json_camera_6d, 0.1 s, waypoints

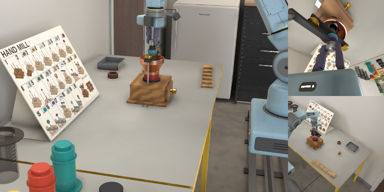R 38 -201 1484, -2 94 34, 68 26 -68, 23. Base. Camera 1312, 2 -94 -35
{"arm": {"position": [0.038, -0.201, 1.484], "rotation": [0.732, -0.221, 0.644, 0.681, 0.261, -0.684], "gripper": 0.023}, "base": [0.000, 0.000, 0.000]}

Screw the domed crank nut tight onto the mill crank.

{"arm": {"position": [0.030, -0.200, 1.482], "rotation": [0.995, -0.022, 0.095, 0.097, 0.343, -0.934], "gripper": 0.014}, "base": [0.000, -0.001, 0.000]}
